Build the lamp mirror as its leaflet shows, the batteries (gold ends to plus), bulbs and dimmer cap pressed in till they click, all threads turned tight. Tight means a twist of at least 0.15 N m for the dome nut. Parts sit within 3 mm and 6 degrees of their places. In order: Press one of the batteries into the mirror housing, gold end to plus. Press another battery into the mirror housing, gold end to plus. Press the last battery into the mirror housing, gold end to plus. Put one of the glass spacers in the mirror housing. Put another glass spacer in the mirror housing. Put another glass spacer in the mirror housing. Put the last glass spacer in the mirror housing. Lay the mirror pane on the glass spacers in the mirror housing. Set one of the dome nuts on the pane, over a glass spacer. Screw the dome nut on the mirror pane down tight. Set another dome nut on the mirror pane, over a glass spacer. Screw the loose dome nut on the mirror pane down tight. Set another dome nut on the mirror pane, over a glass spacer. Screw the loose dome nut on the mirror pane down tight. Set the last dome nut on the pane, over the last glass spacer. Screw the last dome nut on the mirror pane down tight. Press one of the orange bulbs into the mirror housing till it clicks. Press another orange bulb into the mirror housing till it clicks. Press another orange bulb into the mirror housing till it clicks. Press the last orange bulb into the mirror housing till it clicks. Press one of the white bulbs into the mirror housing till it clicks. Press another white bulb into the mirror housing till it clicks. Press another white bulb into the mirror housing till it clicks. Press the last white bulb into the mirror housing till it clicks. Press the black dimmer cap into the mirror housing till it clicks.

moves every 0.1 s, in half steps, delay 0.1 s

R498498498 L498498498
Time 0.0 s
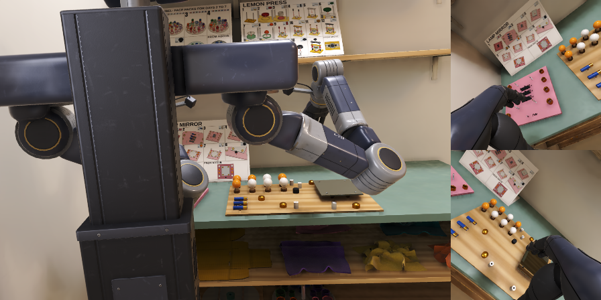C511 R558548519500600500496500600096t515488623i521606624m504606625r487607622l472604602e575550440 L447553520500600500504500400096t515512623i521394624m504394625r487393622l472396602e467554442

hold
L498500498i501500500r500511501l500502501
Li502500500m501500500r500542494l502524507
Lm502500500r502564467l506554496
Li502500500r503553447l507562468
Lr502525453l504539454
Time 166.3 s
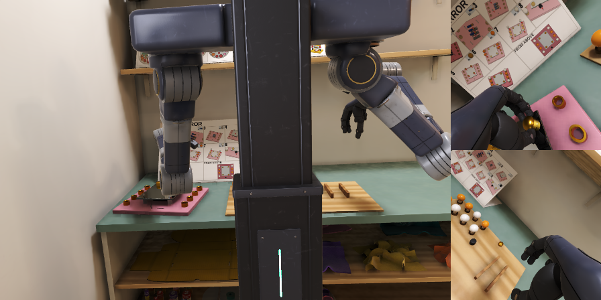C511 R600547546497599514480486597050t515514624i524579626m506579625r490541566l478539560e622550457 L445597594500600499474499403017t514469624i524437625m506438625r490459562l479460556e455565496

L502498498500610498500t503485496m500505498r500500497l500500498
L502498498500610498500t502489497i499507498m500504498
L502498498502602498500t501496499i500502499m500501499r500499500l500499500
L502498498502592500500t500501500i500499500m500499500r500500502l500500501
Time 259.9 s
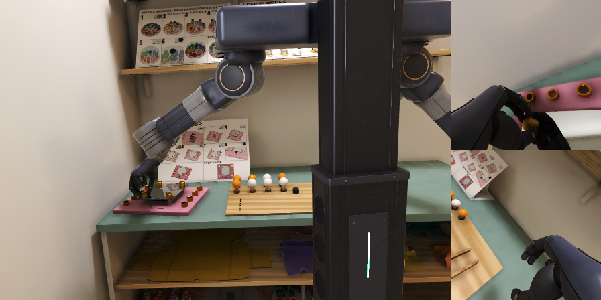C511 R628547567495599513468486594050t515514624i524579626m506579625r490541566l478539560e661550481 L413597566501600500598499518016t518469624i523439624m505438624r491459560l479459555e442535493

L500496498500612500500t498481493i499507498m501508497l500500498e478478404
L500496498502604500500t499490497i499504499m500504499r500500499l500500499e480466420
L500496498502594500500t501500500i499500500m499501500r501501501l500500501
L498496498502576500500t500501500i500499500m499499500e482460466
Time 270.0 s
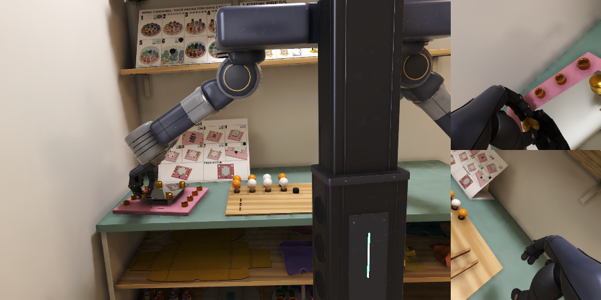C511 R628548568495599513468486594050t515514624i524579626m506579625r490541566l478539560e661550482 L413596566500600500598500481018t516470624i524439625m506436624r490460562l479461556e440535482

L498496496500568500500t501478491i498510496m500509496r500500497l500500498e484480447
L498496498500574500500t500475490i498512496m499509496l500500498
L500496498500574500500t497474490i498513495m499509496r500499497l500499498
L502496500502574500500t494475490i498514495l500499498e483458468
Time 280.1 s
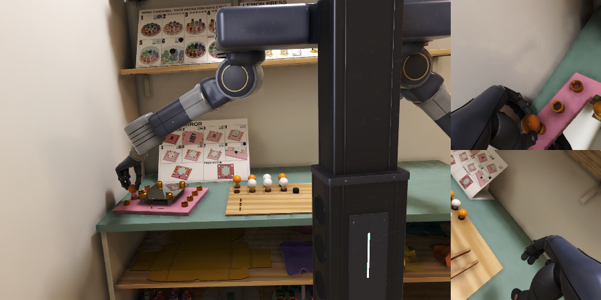C511 R628547567496599513468486594050t515514624i524579626m506579625r490541566l478539560e661550482 L399594579500600501588501453026t515473624i523432625m506433625r490457556l478458551e439530489

L502508498
L502516498
L502518498
L502522498
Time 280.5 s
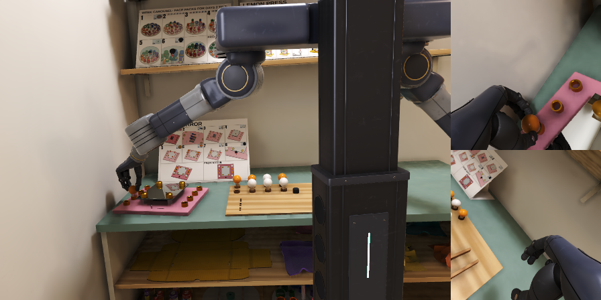C511 R628547567495599514468486594050t515514624i524579626m506579625r490541566l478539560e661550482 L400595579499600501588501453026t515474624i523433625m506433625r490457556l478458551e439531489

L500530498e505504508
L500536498
hold
L500534496
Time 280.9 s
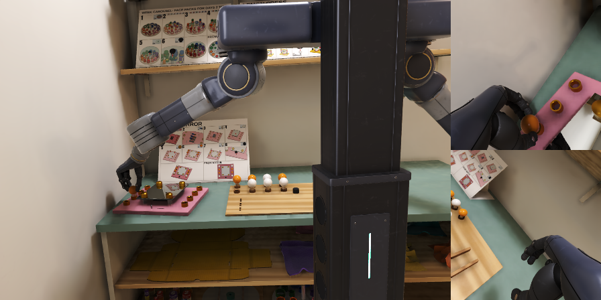C511 R629548567495599514468485593050t515514624i524579626m506579625r490541566l478539560e661550482 L400595579498600502588502453026t515474624i523433625m506433624r490457556l478458551e439530490

hold
hold
L500518498t503473491i499511497m500512496
L500506498t501491498i500504499m500504499
L500502500t500501500i500499500m500499500
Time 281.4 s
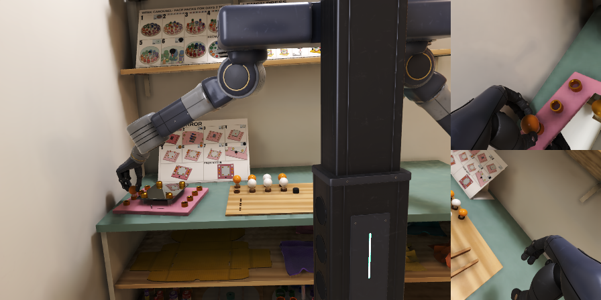C511 R629548567495599514468486594050t515514624i524579626m506579625r490541566l478539560e661550482 L400595579499600501588502453026t515474624i524433625m506433625r490457556l478458551e439530490

L500498500t500502500i500498500m500498500
L502494498t500502500i500496500m500496500
L504486498500502500500t500499500i500498500m500499500
L514464501500506500500t500505500i500494500m500495500r500501501l500501501
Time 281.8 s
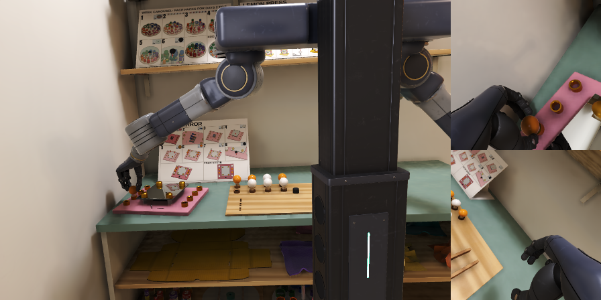C511 R628548568496599513468486594050t515514624i524579626m506579625r490541566l478539560e661550482 L400595580500600501588501453032t515478624i524431625m506431625r490457556l478458551e439530490

L530446503500512500500m500495500r500502504e487480487
L559454508500522500500t500504500r500501503l501502505e488482483
L584472511500532500500r500501507l501501504e496496484
L596486516500536500500r500501505l501502504e501504490
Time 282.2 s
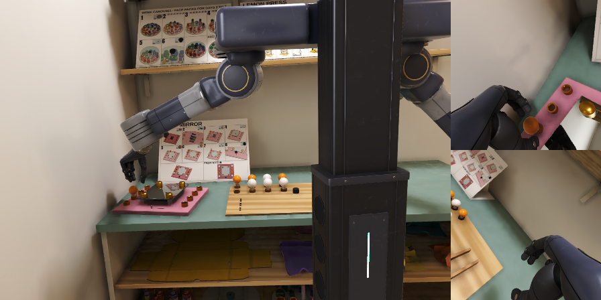C511 R628547567495599513468486594050t515514624i524579626m506579625r490541566l478539560e661550482 L407586581499600501583501444041t514482624i524426625m506426625r490459559l478460553e437527487

L598496516500538500500r500501505l500500504e502506496
L598500516500538500500r500500502l500500504e502504500
L598500514500536498500r500500502l500500502e503504506
L598500516500536498500l501500501e503502512
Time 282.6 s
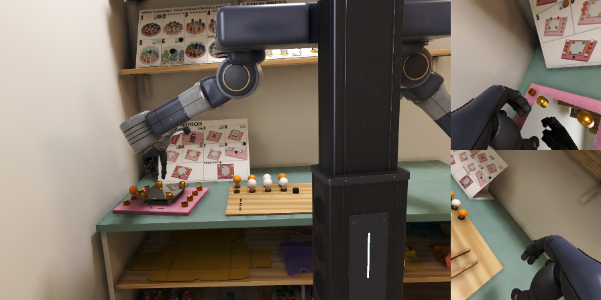C511 R628547567496599513468486594050t515514624i524579626m506579625r490541566l478539560e661550482 L430585585499600501562501421042t514482624i524425625m506425625r490460565l478461559e437528485

L596500516500538500500e504502518
L596498516500538500500e504500522
L598498516500536498500e505500526
L596498516500536498500e507498529
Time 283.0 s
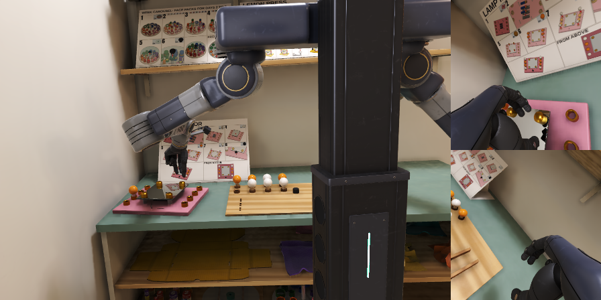C511 R628547567495599513468486594050t515514624i524579626m506579625r490541566l478539560e661550482 L452585589500600501537501407042t514482624i524425625m506425625r490460566l479461559e438528490

L596500514500538500500e508496533
L596500514500538500500e510496539
L596498516500536500500e513496543
L596498516500536500500e515494547
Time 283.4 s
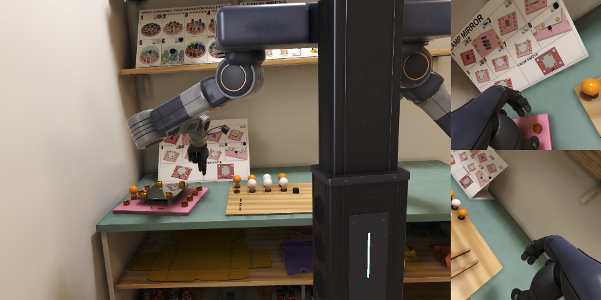C511 R628548567495599513468486594050t515514624i524579626m506579625r490541566l478539560e661550482 L471585593500600500512500401042t515482624i524425625m506425625r490460566l479461559e439528495

L596498516500536498500e517494548
L596498514500536498500e521494550
L596498514500536500500e526492554
L596500516500536500500e530492555
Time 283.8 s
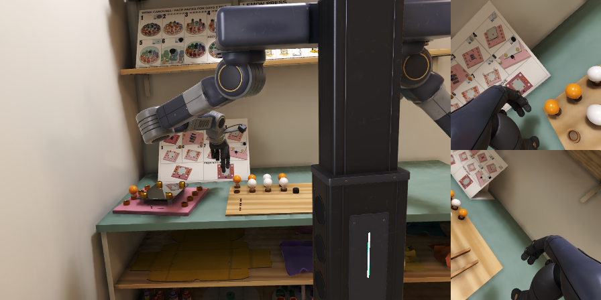C511 R628547567495599513468486594050t515514624i524579626m506579625r490541566l478539560e661550482 L492585597500600500485500401042t515482624i524425625m506425625r490460566l479461559e443526506

L594498516502536500500e534494555
L582498514502524500500e533498547
L563498509500512498500e530500537
L536498502
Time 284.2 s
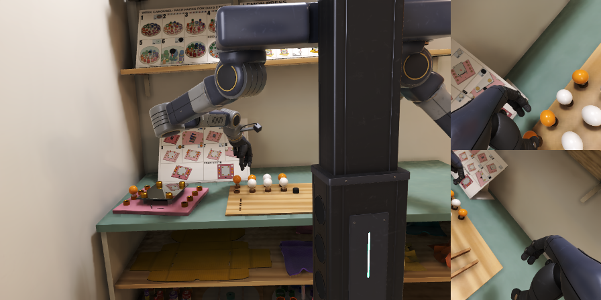C511 R628548568495599513468486594050t515514624i524579626m506579625r490541566l478539560e661550481 L512585600499600500461500408042t515482624i524425625m506425625r490460566l479461559e450525518

L510498499
hold
hold
hold
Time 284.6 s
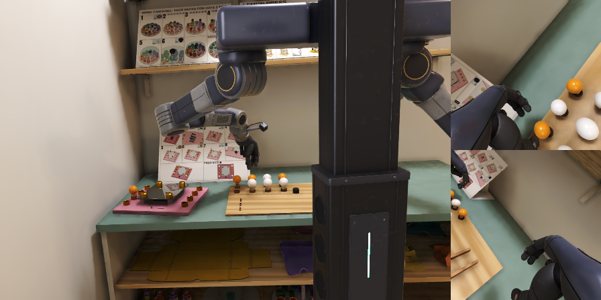C511 R628547567495599513468486594050t515514624i524579626m506579625r490541566l478539560e661550481 L517585601500600500459500409042t515482624i524425625m506425625r490460566l479461559e452525520

hold
hold
L498500498
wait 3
L500518496
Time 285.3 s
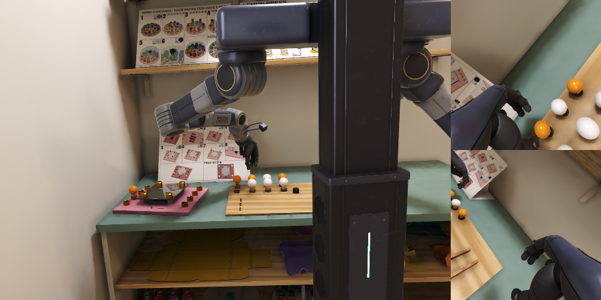C511 R628548567495599513468486594050t515514624i524579626m506579625r490541566l478539560e661550481 L517585601500600500459500409042t515482624i524425625m506425625r490460566l479461559e452525520

L498538496
L498546498
L498542498t500496500i500503500m500503500
L500534498t500495500i500504500m500504500
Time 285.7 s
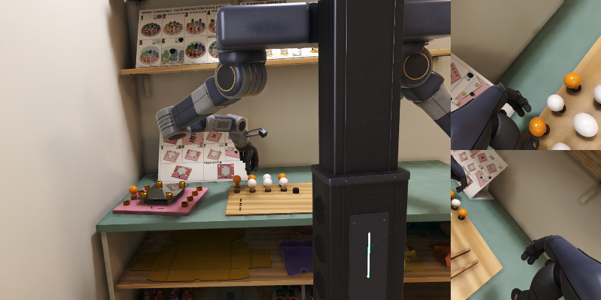C511 R628547567495599513468486594050t515514624i524579626m506579625r490541566l478539560e661550481 L517592601500600500459500409042t515482624i524425625m506425625r490460566l479461559e454529519

L500522498i500504500e504506502
L500510498t500496500i500504500m501504500e500498504
Lt500496500i500504500m501504500
Lt500496500i500504500
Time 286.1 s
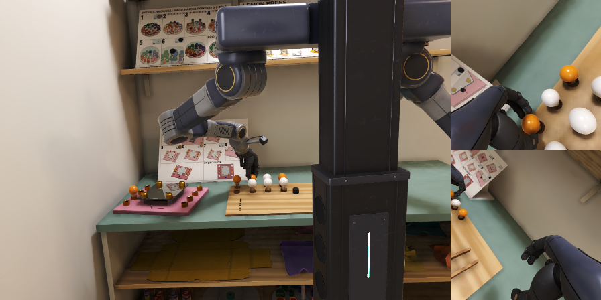C511 R628548567495599513468486594050t515514624i524579626m506579625r490541566l478539560e661550482 L517597601500600500459500409033t515477624i524430625m506430625r490460566l479461559e455531519

Lt500501500i500499500m500501500
Lt501487497i499505499m499504499r500500499l500500499
Lt503474492i498511497m499510496r500500497l500500498
Lt504465487i498517495m499515494l500500497
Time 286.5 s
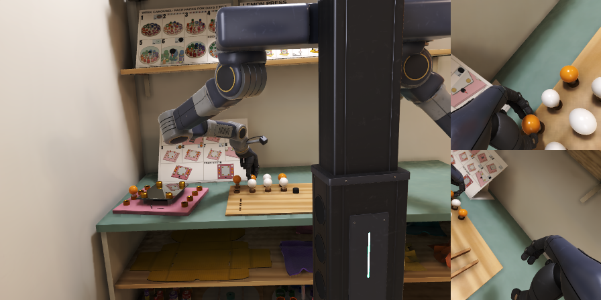C511 R628547567495599513468486594050t515514624i524579626m506579625r490541566l478539560e661550482 L517597601500600500459500409030t515476624i524431625m506432625r490460566l479461559e455531519

L498494498m500516494r500500497
L500482498i498519494m500517493r500500497l501499497
L496470496500502500500
L478462486500506500500r500500497l501499498
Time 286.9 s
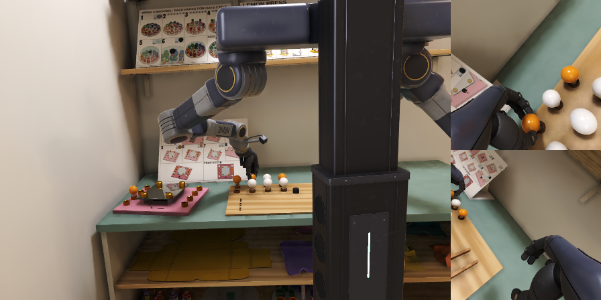C511 R628548567495599513468486594050t515514624i524579626m506579625r490541566l478539560e661550482 L517595601500600500459500409026t515473624i525432625m507432625r490460561l479460555e454529519

L459460474500510500500t503468487r500499497l500500498
L436472460500518500500
L416486450500528500500r500499497l500500498e449480437
L408494447500532500500e453482431
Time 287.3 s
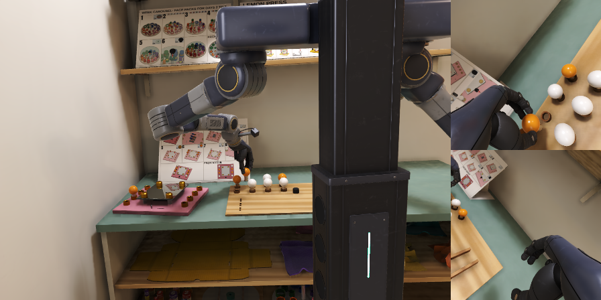C511 R628548567495599513468486594050t515514624i524579626m506579625r490541566l478539560e661550482 L506588595500600500449500414026t514473624i525432625m507432625r490459558l479460553e444525509

L408498447500534500500
L410500447500534500500t504468487r500499499l500499499
L408500447500534500500
L408500447498532500500
